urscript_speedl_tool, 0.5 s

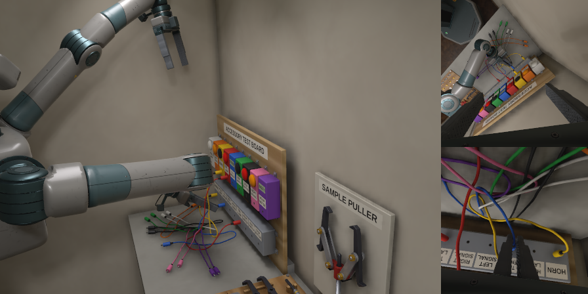R -66 636 1332, 77 59 26, -32 0 95, 9. L -162 87 1395, 22 97 -7, 28 0 96, 128. Base. Camera 1572, -2 28 96, 100 6 0

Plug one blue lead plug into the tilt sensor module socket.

speedl(in_tool([-0.020, -0.001, 0.028, 0.00, 0.00, 0.00]), a=5) # right
rq_move(237) # right
speedl(in_tool([0.001, -0.001, -0.001, 0.00, 0.00, 0.00]), a=5) # left
rq_move(0) # left
set_base([-0.001, 0.000, 0.001])
